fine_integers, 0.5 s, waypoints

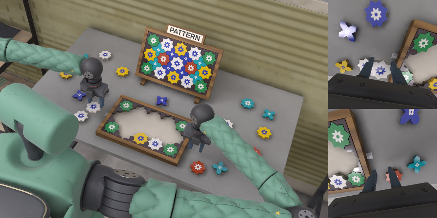R 494 -406 64, 0 0 -100, -9 -100 0, 31. L 590 68 72, 0 0 -100, -11 -99 0, 46. Base. Camera -447 -474 1384, 63 14 -76, 27 -96 4
49410,-40571,6415,-31364,1347,0,3117,59024,6810,7153,-31324,1694,10,4622,0,0,0

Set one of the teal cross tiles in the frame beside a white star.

48576,-48536,5365,-31445,1008,-42,3117,54756,-5014,6074,-31328,1969,62,3718,0,-3,-5
